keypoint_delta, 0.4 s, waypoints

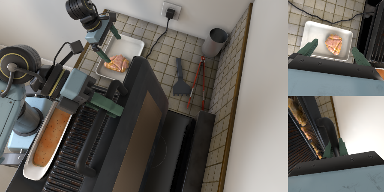R -27 472 166, 85 44 -27, 42 -90 -14, 19. L -65 765 539, 50 85 -16, -31 0 -95, 110. Camera 883, 7 92 40, 100 -8 0

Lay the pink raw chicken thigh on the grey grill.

R514496496511478496495509501 L500500500
